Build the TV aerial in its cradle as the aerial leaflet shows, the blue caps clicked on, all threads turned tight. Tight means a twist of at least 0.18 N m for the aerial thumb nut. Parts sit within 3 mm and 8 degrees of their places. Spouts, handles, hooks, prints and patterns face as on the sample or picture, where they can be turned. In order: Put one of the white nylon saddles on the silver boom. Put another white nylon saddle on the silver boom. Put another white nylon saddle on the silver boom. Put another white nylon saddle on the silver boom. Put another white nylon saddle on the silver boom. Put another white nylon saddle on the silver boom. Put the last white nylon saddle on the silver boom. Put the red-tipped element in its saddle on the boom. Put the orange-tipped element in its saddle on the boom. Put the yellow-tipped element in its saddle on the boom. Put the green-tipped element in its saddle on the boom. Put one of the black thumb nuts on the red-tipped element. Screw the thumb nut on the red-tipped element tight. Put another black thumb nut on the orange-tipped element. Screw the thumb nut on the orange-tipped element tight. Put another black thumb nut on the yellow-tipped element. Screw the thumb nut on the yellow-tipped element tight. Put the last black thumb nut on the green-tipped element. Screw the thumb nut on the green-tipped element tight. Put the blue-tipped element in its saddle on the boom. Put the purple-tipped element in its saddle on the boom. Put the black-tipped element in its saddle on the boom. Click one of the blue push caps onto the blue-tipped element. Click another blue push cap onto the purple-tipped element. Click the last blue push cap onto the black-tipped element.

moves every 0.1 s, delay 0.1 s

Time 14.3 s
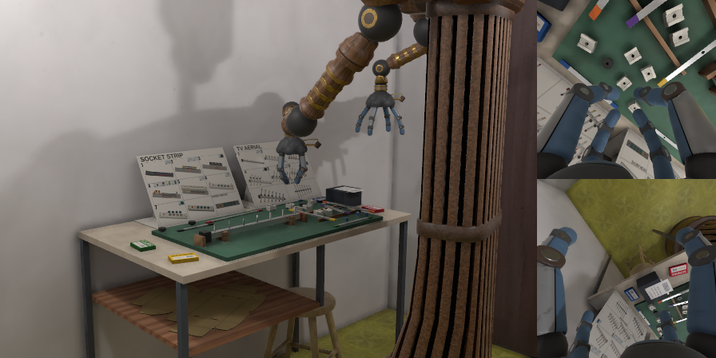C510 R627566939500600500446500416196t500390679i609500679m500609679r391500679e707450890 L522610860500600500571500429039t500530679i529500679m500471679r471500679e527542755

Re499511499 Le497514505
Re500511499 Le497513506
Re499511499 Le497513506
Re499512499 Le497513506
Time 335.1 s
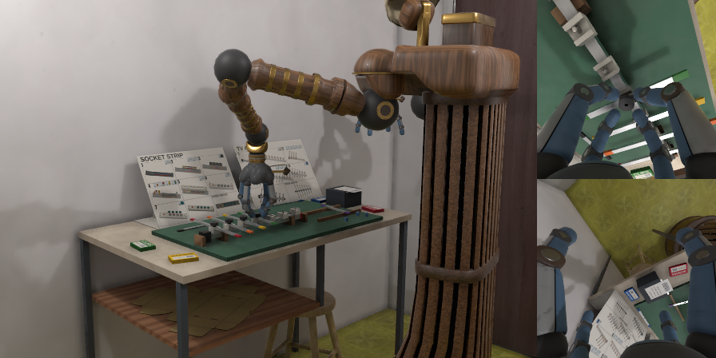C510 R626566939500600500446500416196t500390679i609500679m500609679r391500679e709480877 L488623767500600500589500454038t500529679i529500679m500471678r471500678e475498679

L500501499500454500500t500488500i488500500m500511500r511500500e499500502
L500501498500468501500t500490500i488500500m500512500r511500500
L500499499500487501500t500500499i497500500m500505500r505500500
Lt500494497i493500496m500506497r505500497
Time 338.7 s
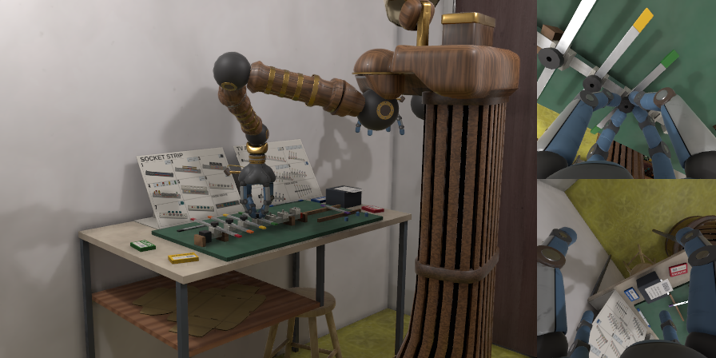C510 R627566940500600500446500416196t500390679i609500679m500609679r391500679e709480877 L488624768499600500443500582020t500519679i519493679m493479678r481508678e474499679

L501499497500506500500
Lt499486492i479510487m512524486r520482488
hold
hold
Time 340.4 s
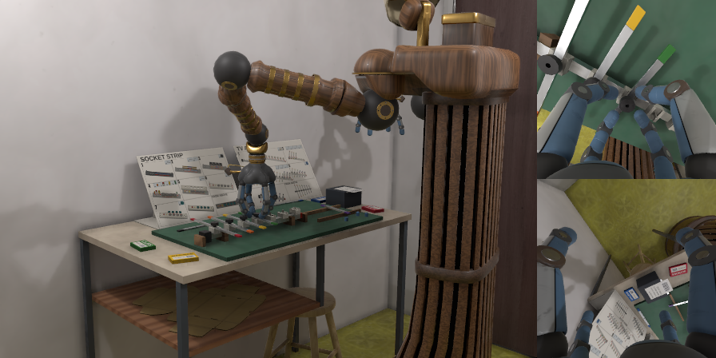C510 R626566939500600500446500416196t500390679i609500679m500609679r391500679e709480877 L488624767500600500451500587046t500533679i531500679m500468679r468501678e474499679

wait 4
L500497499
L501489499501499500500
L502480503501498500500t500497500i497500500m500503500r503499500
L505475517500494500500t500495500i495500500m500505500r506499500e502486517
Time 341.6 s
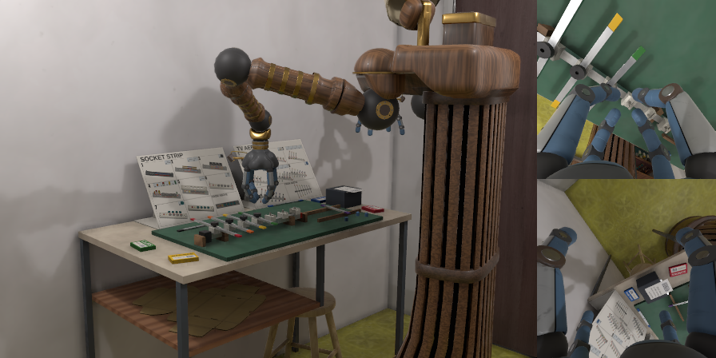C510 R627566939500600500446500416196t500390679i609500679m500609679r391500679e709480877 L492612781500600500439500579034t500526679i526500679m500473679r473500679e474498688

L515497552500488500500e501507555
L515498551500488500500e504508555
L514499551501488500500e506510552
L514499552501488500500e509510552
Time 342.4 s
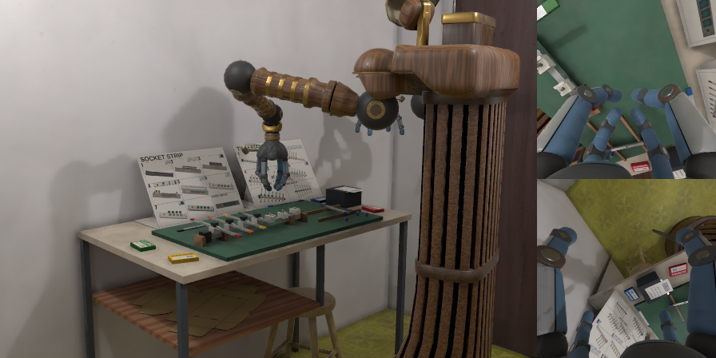C510 R626566939500600500446500416196t500390679i609500679m500609679r391500679e709479877 L503611829500600499414501550030t500525679i524500679m500475679r476500679e478505733

L514499551501488501500e522512547
L514500552501488500500e525514547
L514501552501488500500e529514548
L513502551501488501500e532516547
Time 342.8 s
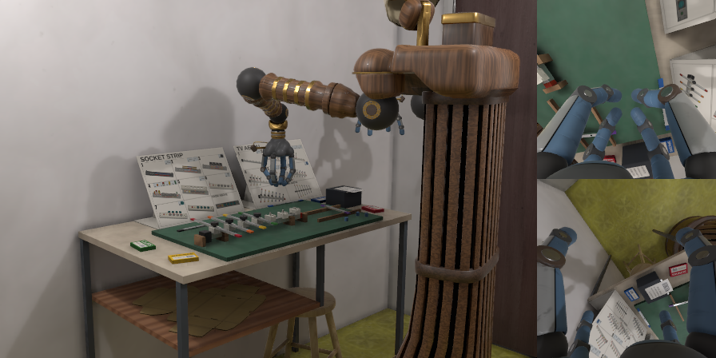C510 R626566939500600500446500416196t500390679i609500679m500609679r391500679e709479877 L508611849500600499407501536030t500525679i524500679m500475679r476500679e487510755

L513504550502488501500e534518545
L512506546502489501500e535520542
L510508540501490501500e536520537
L508508529501493501500e530518528
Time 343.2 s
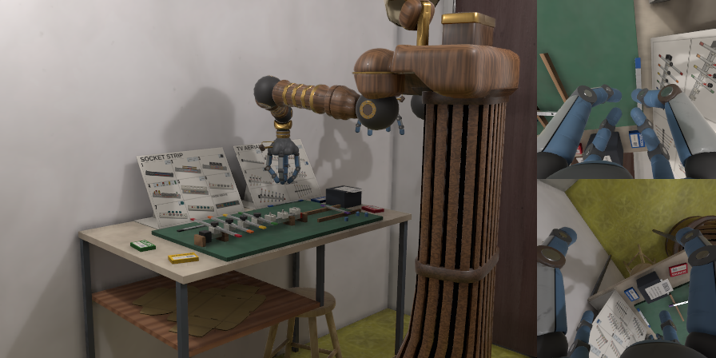C510 R626566940500600500446500416196t500390679i609500679m500609679r391500679e709479877 L514613875501600499401501516030t500525679i524500679m500475679r476500679e502517774

L505507518501495501500e522513518
L501504507
hold
hold
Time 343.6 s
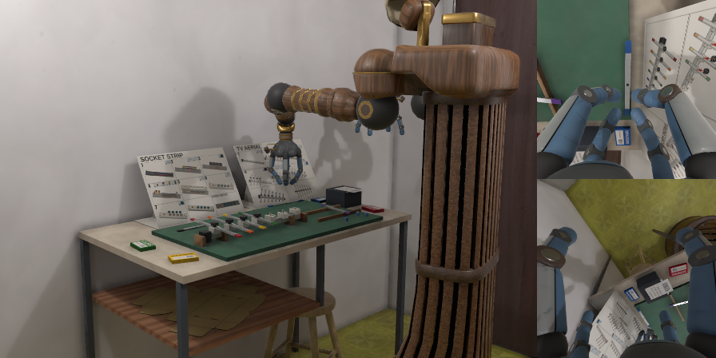C510 R626566940500600500446500416196t500390679i609500679m500609679r391500679e709479877 L517616885500600499400500507030t500525679i524500679m500475679r476500679e511523783

hold
L500509499
L500520500
L501529499501501500500
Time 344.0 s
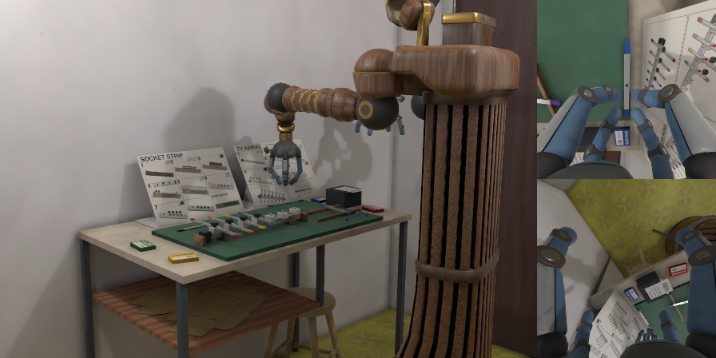C510 R626566939500600500446500416196t500390679i609500679m500609679r391500679e709479877 L516618885500600500400500507030t500525679i524500679m500475679r476500679e511523783

L501532499e507521505
L500529498e509518507
L501523498
L500517498
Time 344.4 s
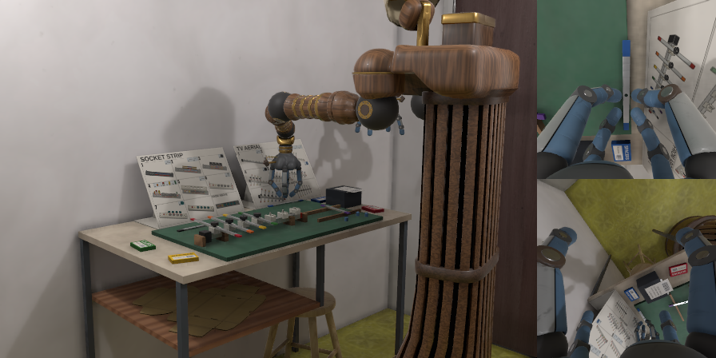C510 R626566939500600500446500416196t500390679i609500679m500609679r391500679e709479877 L516631885500600500400500508030t500525679i524500679m500475679r476500679e512531784

L500511498t500497500i497500500m500503500r503500500
L500505499t500491500i492500500m500508500r509500500
Lt500492500i494500500m500507500r507500500
L501500498t500496498i493500497m500507497r507500497
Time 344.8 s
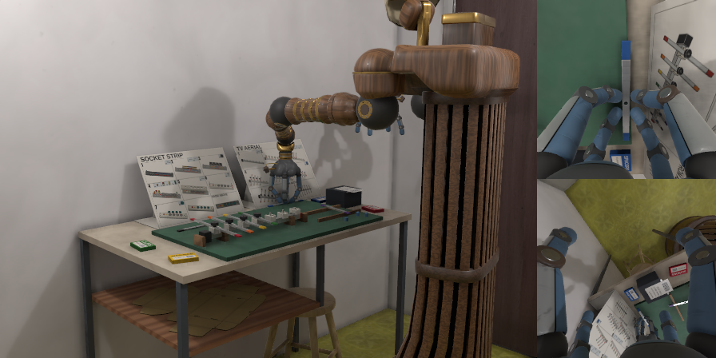C510 R626566939500600500446500416196t500390679i609500679m500609679r391500679e709479877 L516637885500600500400500508024t500522679i522500679m500478679r478500680e513535785

Lt500497497i492500495m500507495r507500495
Lt500495497i491500496m500508496r509500496
Lt500495498i492501497m499508497r508499496
Lr508499497
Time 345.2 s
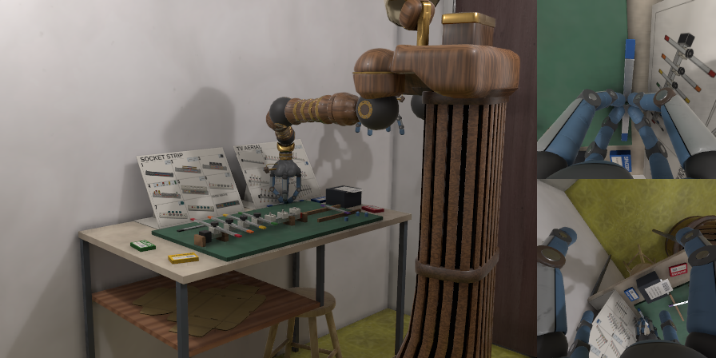C510 R626566939500600500446500416196t500390679i609500679m500609679r391500679e709479877 L516637885500600500400500508013t500516677i515499677m502484677r484501677e513535785

hold
L500498498
L500489498r507498496
L500477498500498500500
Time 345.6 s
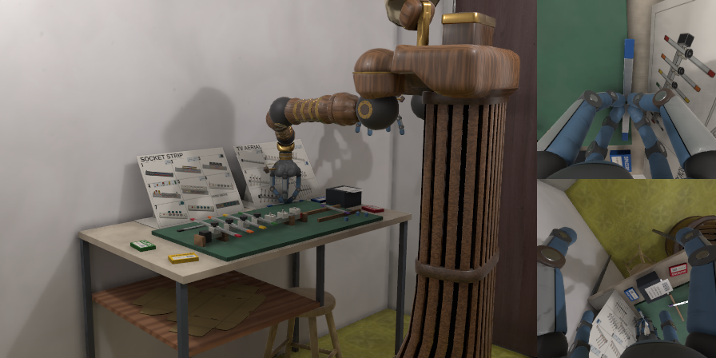C510 R626566939500600500446500416196t500390679i609500679m500609679r391500679e709479877 L516637885500600500400500508011t500515677i515499678m502485678r485502678e513535785

L500465493500492500500e494479496
L499458486500485500500e488471491
L496460475500482500500e480468482
L494467466500482500500
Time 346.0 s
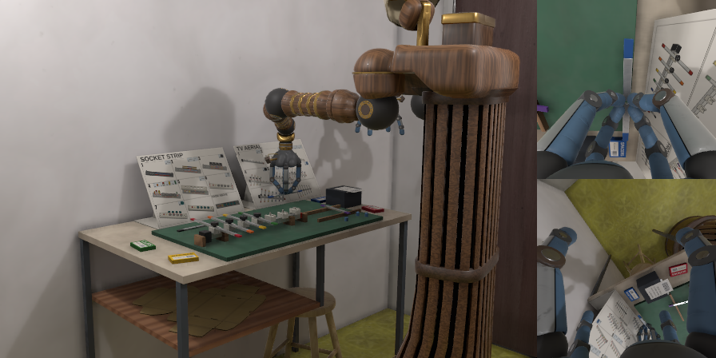C510 R626566940500600500446500416196t500390679i609500679m500609679r391500679e709479877 L516624883500600500400500496011t500515677i515498678m502485678r485502678e508525781

L493477458499481499500
L493483455499481499500e475477469
L492490453500481499500e476478467
L493494452499481499500e478483467
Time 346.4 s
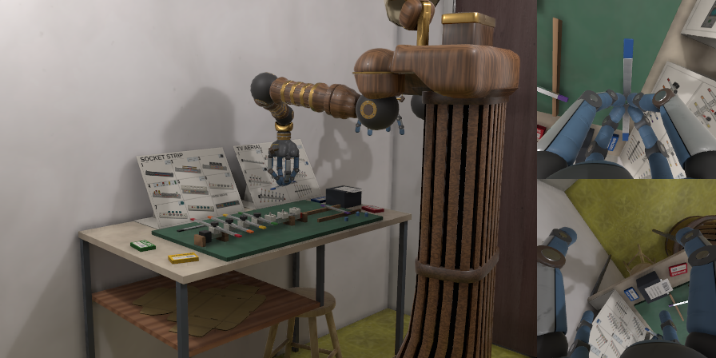C510 R626566939500600500446500416196t500390679i609500679m500609679r391500679e709479877 L514614868499600501404500471011t500515677i515499678m502485678r485502678e496512766

L493497451499481499500e480485467
L492498451499482499500e482485466
L492499451499482499500e484485466
L492500451499481499500e486486466
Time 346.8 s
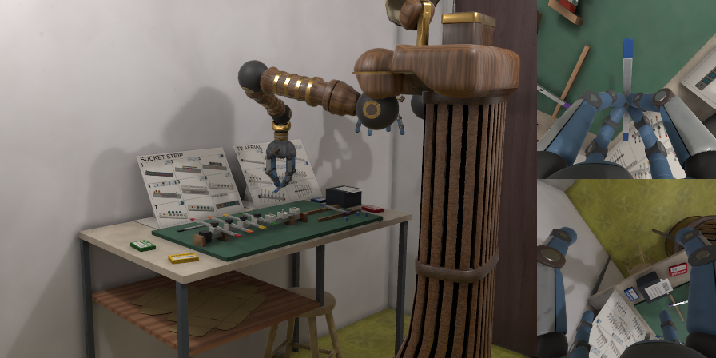C510 R626566939500600500446500416196t500390679i609500679m500609679r391500679e709479877 L510612845499600501418500443011t500515677i515499678m502485678r485502678e486503750

L492500451499481499500e488485466
L493500451499481499500e488489465
L493499451500481500500e484502459
L492500451500482500500e486503459
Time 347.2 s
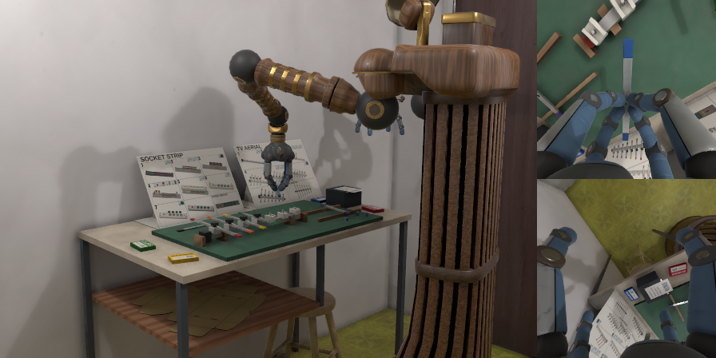C510 R626566939500600500446500416196t500390679i609500679m500609679r391500679e709479877 L507612827500600501435500424011t500515677i515499678m502485677r485502678e481495733

L491501451499482499500e490498461
L492501452499482499500e489507459
L493503453499481500500e489509456
L493505453500481500500e495501460
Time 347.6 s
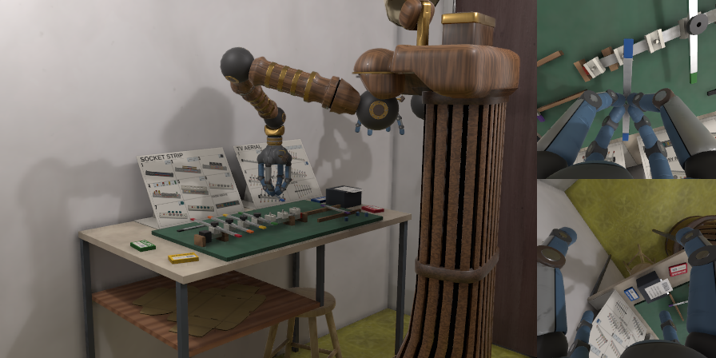C510 R626566939500600500446500416196t500390679i609500679m500609679r391500679e709479877 L504612806500600501459501409011t500515677i515499678m502485677r485502678e475496713

L493506455500483500500e498496464
L494508459499485500500e499497469
L495508469499488499500e500500479
L497507479499491499500
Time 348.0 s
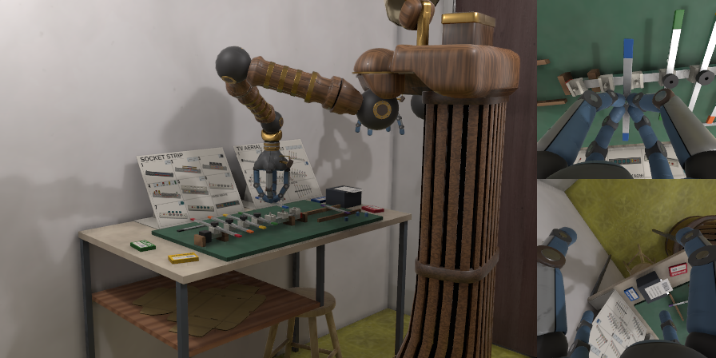C510 R626566939500600500446500416196t500390679i609500679m500609679r391500679e709479877 L501615786499600501486501401011t500515677i515499678m502485677r485502678e474495696

L498504489
hold
hold
hold
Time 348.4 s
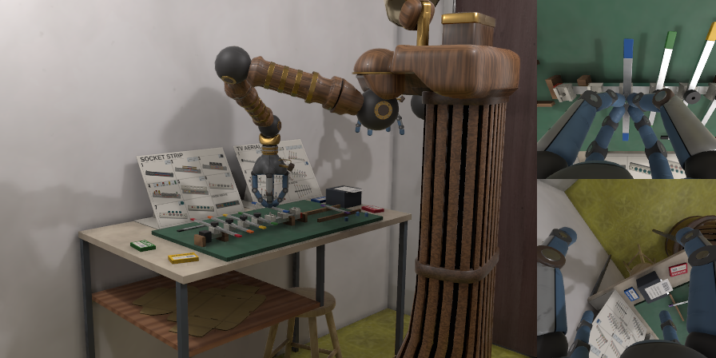C510 R626566939500600500446500416196t500390679i609500679m500609679r391500679e709479877 L500617778500600500496500400011t500515677i515499678m502485677r485502678e474495691

L501500498500499500500
L501503498500498500500
L501505499500498501500
L501505500501497501500
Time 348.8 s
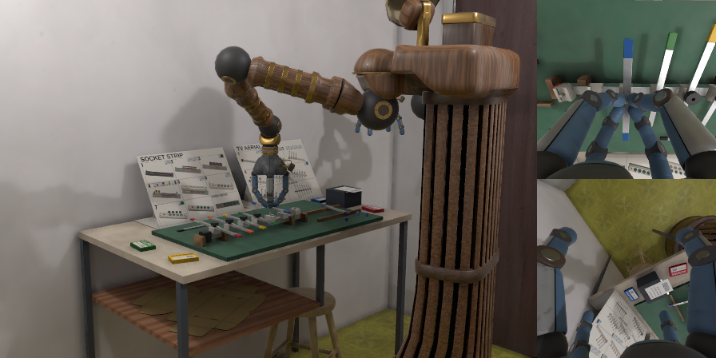C510 R626566939500600500446500416196t500390679i609500679m500609679r391500679e709479877 L500618778500600500498500400011t500515677i515499678m502485677r485502678e474496691

L501505499
L500505498
L500505499
L501505499
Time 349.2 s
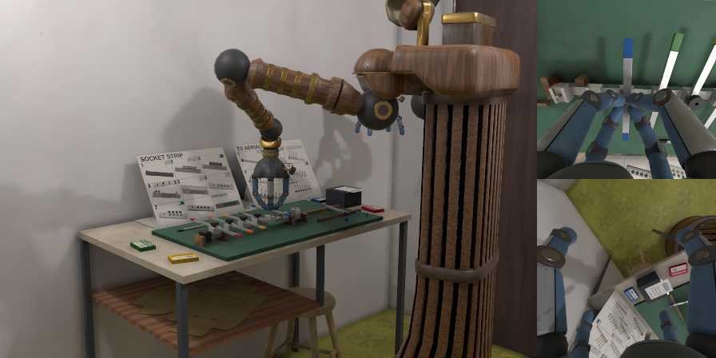C510 R626566939500600500446500416196t500390679i609500679m500609679r391500679e709479877 L500621779499600500501500400011t500515677i515499678m502485677r485502678e474497692

L501505498
L500505498
L500505499
L500504499
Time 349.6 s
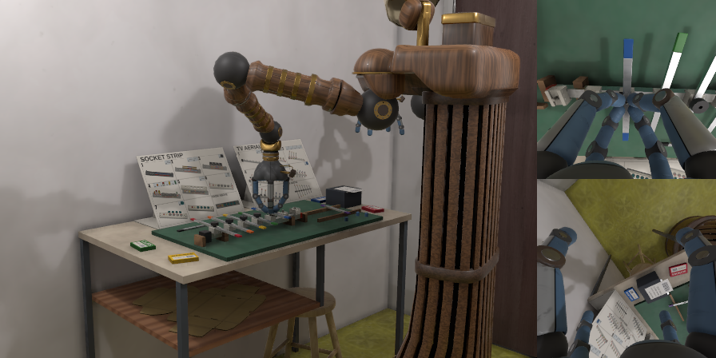C510 R626566939500600500446500416196t500390679i609500679m500609679r391500679e709479877 L500623779500600500501500400011t500515677i515498678m502485678r485502678e473499693

L500502499t500499500i497502498m498503498r503498498e500500504
Lt500505501i504502500m498496500r496498500
Lt500509501i509501501m498491501r491498501
Lt500509502i510501502m498490502r490498502
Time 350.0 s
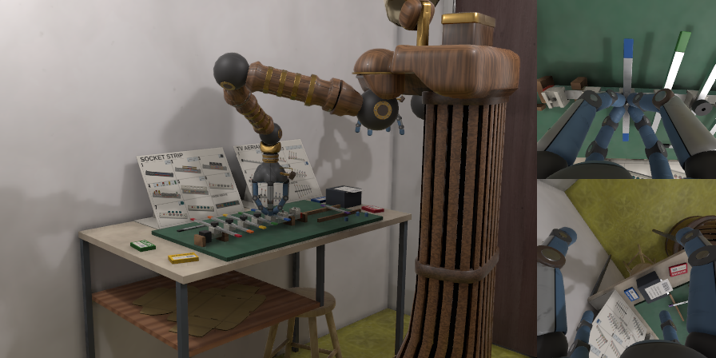C510 R626566939500600500446500416196t500390679i609500679m500609679r391500679e709479877 L500625779500600500501500400012t500516678i515499677m502485677r485502677e473500693

Lt500505501
hold
Li501500500m500499500r499500500
hold
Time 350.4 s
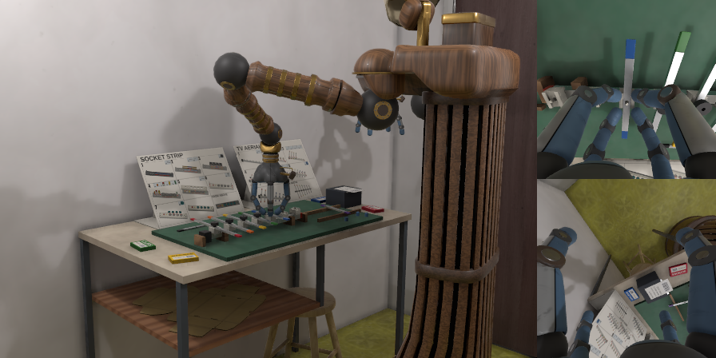C510 R626566939500600500446500416196t500390679i609500679m500609679r391500679e709479877 L500624779500600500501500400030t500525679i524500679m500475679r475500679e473500693

hold
hold
hold
L500497498
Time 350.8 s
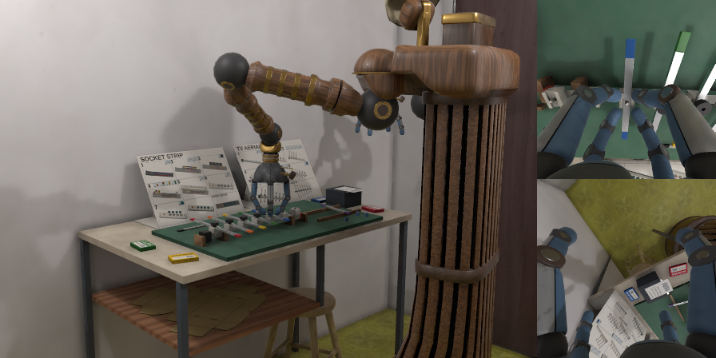C510 R626566939500600500446500416196t500390679i609500679m500609679r391500679e709479877 L500624779500600500501500400030t500525679i525500679m500475679r475500679e473500693

L501489498
L503480501
L512475510500501500500
L524474519500503499500e499504516
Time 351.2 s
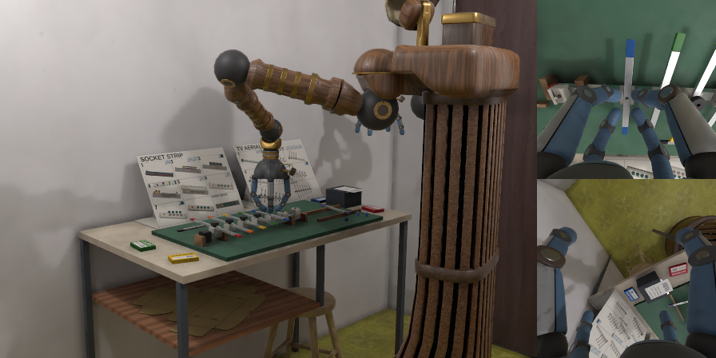C510 R626566939500600500446500416196t500390679i609500679m500609679r391500679e709479877 L501620779499600501501501400030t500525679i525500679m500475679r475500679e474497692

L532480528500504500500e497512527
L536488532500503500500e501507542
L539494534500503500500e504505550
L540496535500504500500e506506551
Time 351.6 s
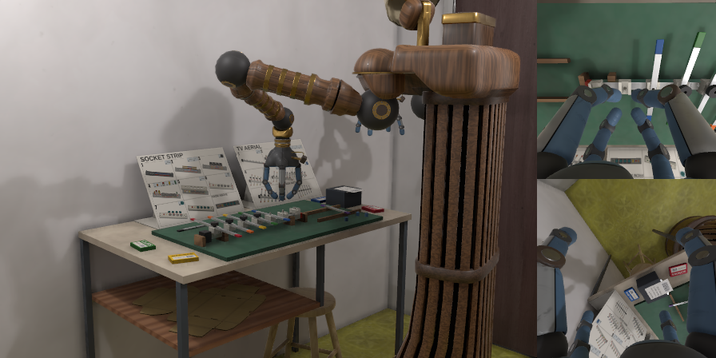C510 R627566939500600500446500416196t500390679i609500679m500609679r391500679e709479877 L511612789500600501496500400030t500525679i525500679m500475679r475500679e474498704

L540498534500504500500e508509551
L540499533500503499500e511508550
L540499534501503499500e515507551
L539499534501504500500e516507548
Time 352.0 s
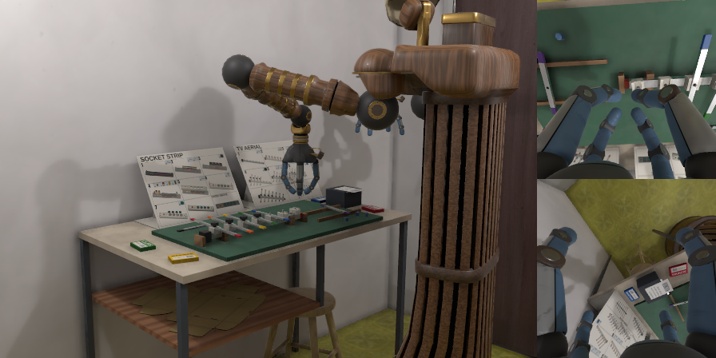C510 R626566940500600500446500416196t500390679i609500679m500609679r391500679e709479877 L530611807500600499491499400030t500525679i525500679m500475679r475500679e477500727

L539500534501504500500e518510547
L539501534501504500500e521511547
L539503534501503500500e523512546
L538505533501503500500e525513544
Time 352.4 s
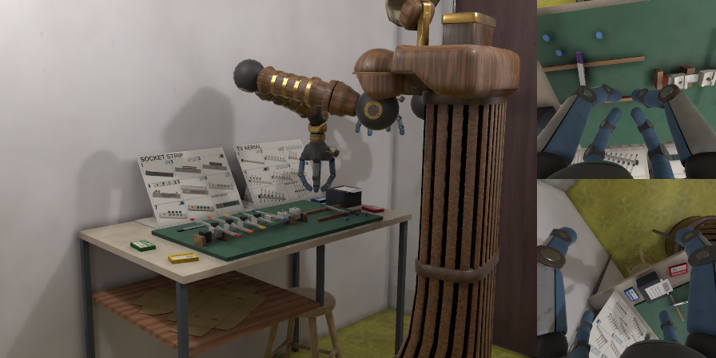C510 R626566939500600500446500416196t500390679i609500679m500609679r391500679e709479877 L545611821500600500486500401030t500525679i525500679m500475679r475500679e485504748

L535507529501503500500e524512538
L530508525501503500500e523512533
L522507518
L514506511501501499500
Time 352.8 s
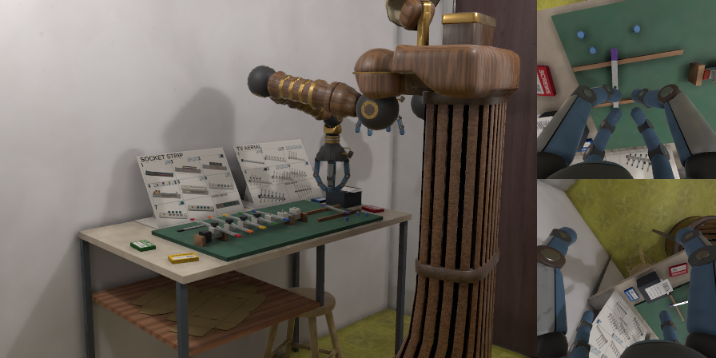C510 R626566940500600500446500416196t500390679i609500679m500609679r391500679e709479877 L561614836499600500481499402030t500525679i525500679m500475679r475500679e496508766

L507503504501501499500
L502500500
hold
hold
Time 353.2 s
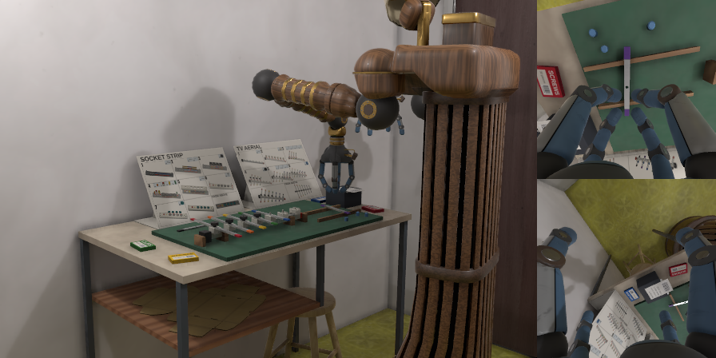C510 R626566939500600500446500416196t500390679i609500679m500609679r391500679e709479877 L567616841500600500479500402030t500525679i525500679m500475679r475500679e498511769

L500508499
L500518499
L499524498e503515506
L499526498e503515506
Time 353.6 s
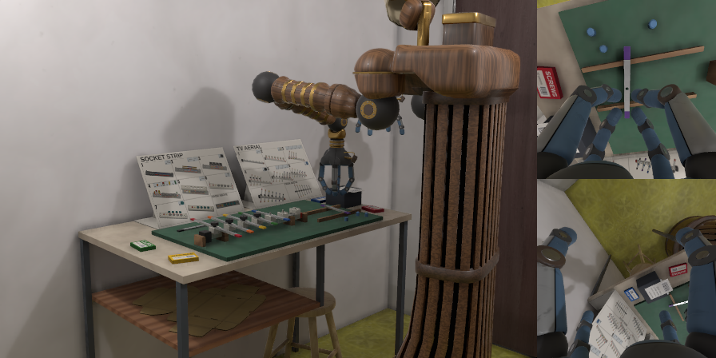C510 R627566939500600500446500416196t500390679i609500679m500609679r391500679e709479877 L567620841500600500479500402030t500525679i525500679m500475679r475500679e498514770

L500524499e504514506
L501520498
L501514498
L500509499t500497500i497500500m500503500r503500500
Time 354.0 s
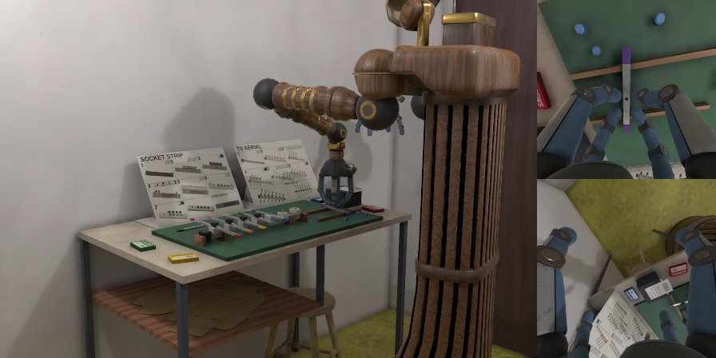C510 R626567939500600500446500416196t500390679i609500679m500609679r391500679e709479877 L566631841500600500479500402030t500525679i525500679m500475679r475500679e499519771

L500505498t500491500i491500500m500508500r509500500
L500502498t500493500i493500500m500507500r507500500
Lt500496498i494500497m500506497r507500497
Lt500495497i492500496m500508496r508500496
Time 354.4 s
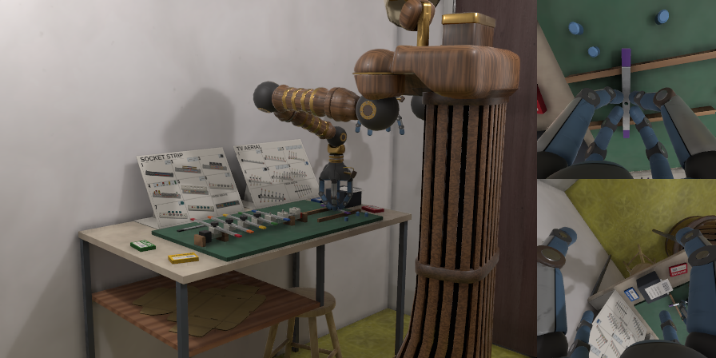C510 R626566939500600500446500416196t500390679i609500679m500609679r391500679e709479877 L566634841500600500479500402018t500518679i519500679m500480679r481500680e499521772

hold
Lt500495498i493501497m499507497r507499497
hold
hold
L501490499
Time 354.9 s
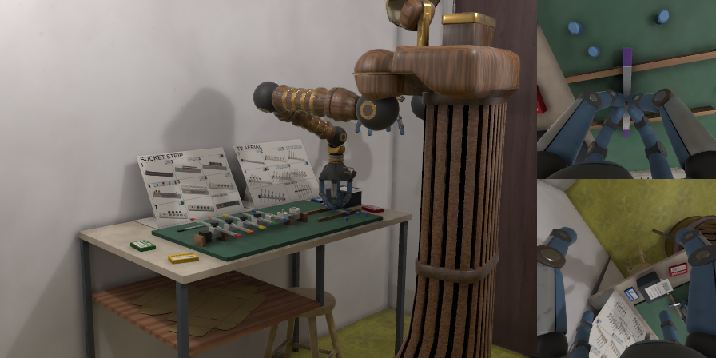C510 R626566939500600500446500416196t500390679i609500679m500609679r391500679e709479877 L566634841500600500479500402011t500515677i515499678m501484677r485502678e499521772

L500478498
L494466493500499500500r507498496e495478492
L487460486500498500500e490471484
L477464477500497500500
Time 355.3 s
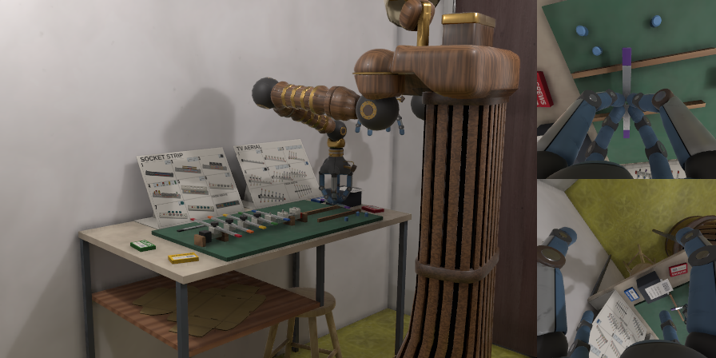C510 R626566940500600500446500416196t500390679i609500679m500609679r391500679e709479877 L565625840500600500480500402011t500515677i515498677m502485677r485502678e498516769

L468473469500497500500
L463482465499496500500e475484460
L461490464499496500500e477487459
L461495464499497500500e478490457
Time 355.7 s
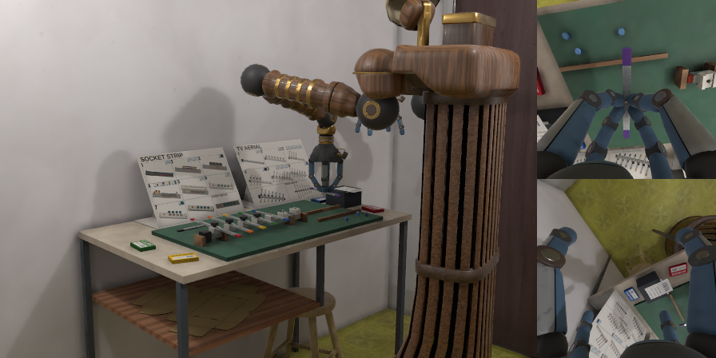C510 R626566939500600500446500416196t500390679i609500679m500609679r391500679e709479877 L552613827500600501485501401011t500515677i515498677m502485677r485502678e488506753

L461498463499497500500e480493456
L461500463500497500500e482495455
L461502462500497500500e484496454
L461503462499496500500e487497455
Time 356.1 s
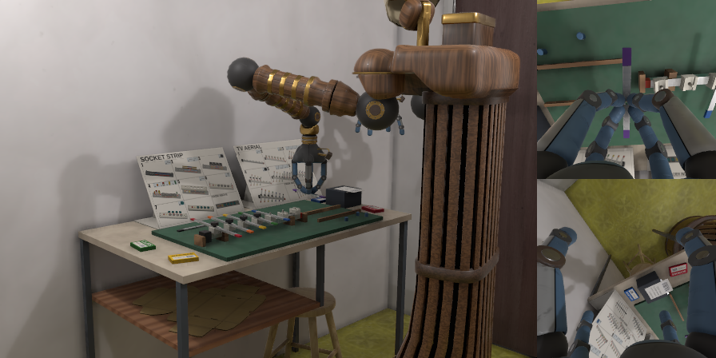C510 R626566939500600500446500416196t500390679i609500679m500609679r391500679e709479877 L535612812500600501489501401011t500515677i515498677m502485677r485502678e479502732

L461505463499496500500e489498455
L465507467500497501500e492500461
L471508472500498501500e494502468
L479508479499498500500e496503478
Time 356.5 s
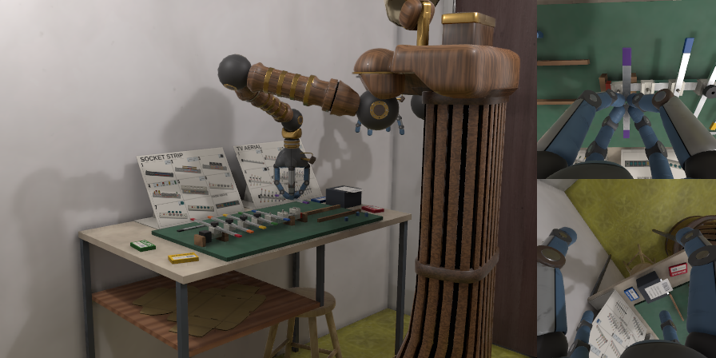C510 R626566939500600500446500416196t500390679i609500679m500609679r391500679e709479877 L519614796500600501495501400011t500515677i515498677m502485677r485502678e474500711

L485507486
L493504493
L498500497
hold
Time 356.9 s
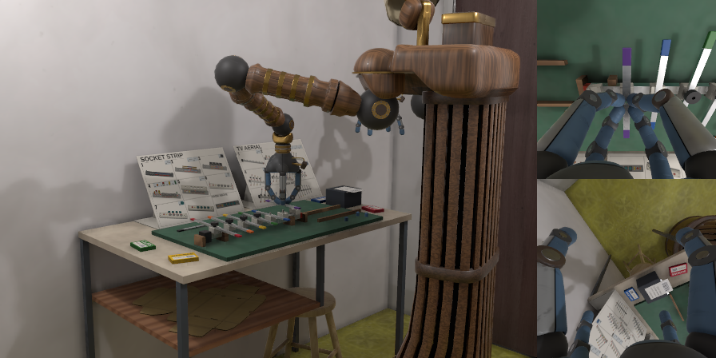C510 R626566939500600500446500416196t500390679i609500679m500609679r391500679e709479877 L512617789500600500496500400011t500515677i515498677m502485677r485502678e473502704

hold
L501500499
L501502499
L501504499
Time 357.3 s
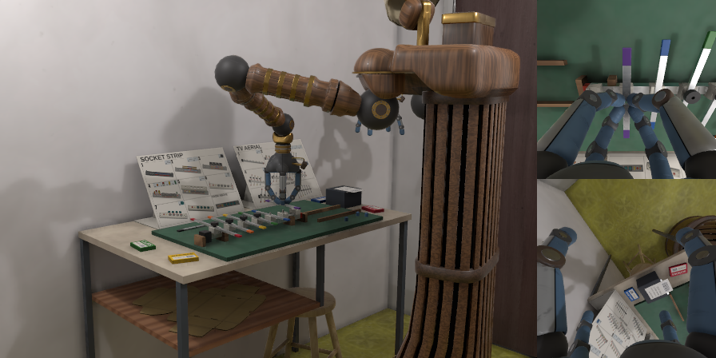C510 R626566939500600500446500416196t500390679i609500679m500609679r391500679e709479877 L512617789500600500496500400011t500515677i515498677m502485677r485502678e473501704

L501505498
L501505498
L501505498
L500505499
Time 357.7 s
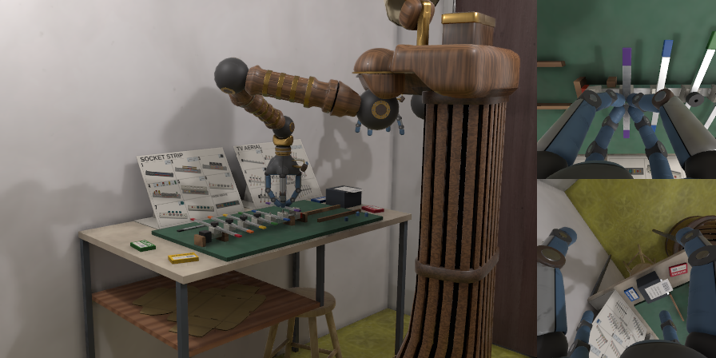C510 R626566939500600500446500416196t500390679i609500679m500609679r391500679e709479877 L512620789500600500496500400011t500515677i515498677m502485677r485502678e472503704

L500505499
L500505499
L501505499
L501505498
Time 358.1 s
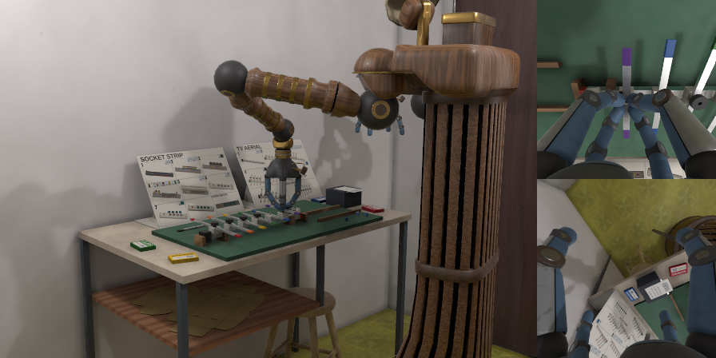C510 R626566939500600500446500416196t500390679i609500679m500609679r391500679e709479877 L512622789500600500496500400010t500515677i515498677m502485677r485502678e472505705

L500504498
L500504499t500498499r505498497
Lt500502500i500502499m498500499r500498499e500500503
Lt500507501i506502501m498494501r494498501
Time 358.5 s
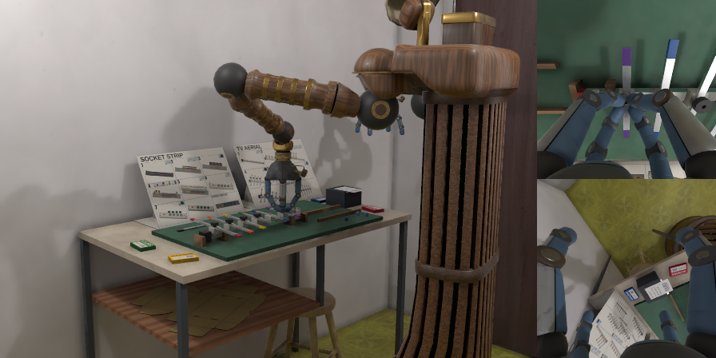C510 R626566939500600500446500416196t500390679i609500679m500609679r391500679e709479877 L512625789500600500496500400010t500515677i515498677m502485677r485502677e472507705

Lt500510502i509501502m498490502r490498502
Li509500502
L500499498i505500501
Lt500501500i503500500r497499500
